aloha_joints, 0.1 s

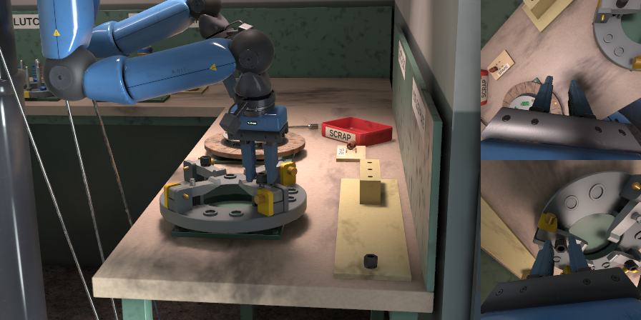R joints 17 -8 112 10 -101 -79, 386 -268 112, 7 15 -99, -90 43 0, 28. L joints -25 -14 125 1 -87 140, 400 67 178, 38 -18 -91, -85 -45 -27, 30. Torso joints 815. Base. Camera 228 -1557 511, 9 96 -28, 99 -10 -2
[-0.430, -0.240, 2.186, 0.010, -1.511, 2.440, 0.32, 0.290, -0.145, 1.946, 0.170, -1.771, -1.382, 0.30, 0.815, 0.000, 0.000, 0.000]

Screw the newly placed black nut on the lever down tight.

[-0.430, -0.242, 2.187, 0.011, -1.509, 2.439, 0.32, 0.249, -0.110, 1.919, 0.116, -1.829, -1.750, 0.30, 0.815, 0.000, 0.000, 0.000]
